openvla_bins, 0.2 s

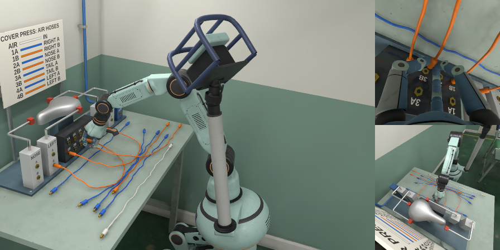R -456 99 1638, -42 75 52, -37 38 -85, 6, tips 0 -24 146, 1 1 145, -8 2 148. Base. Camera 919, 10 -89 -44

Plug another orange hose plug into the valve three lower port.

124 132 133 128 128 128 36 128 126 129 130 130 131 125 129 131 128 128 128
